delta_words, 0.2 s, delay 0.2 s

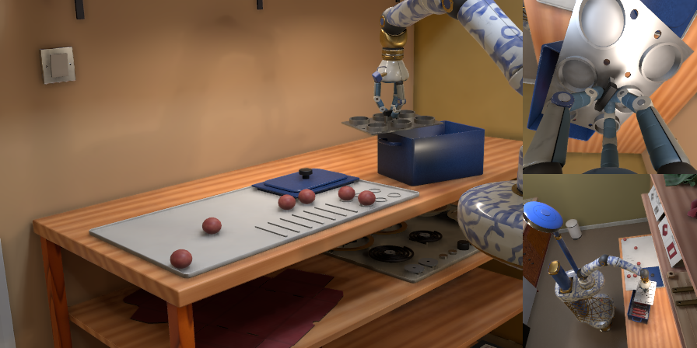R 349 317 1903, -2 100 9, -40 -9 91, 5, tips 0 -19 146, 5 3 146, -6 3 146. Base. Camera 505, -1 25 97, 100 4 0

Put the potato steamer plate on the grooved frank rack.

R left 1 up 2 near 1 tipaway 0 open 11t500521489i475485479m524486480 B500485500
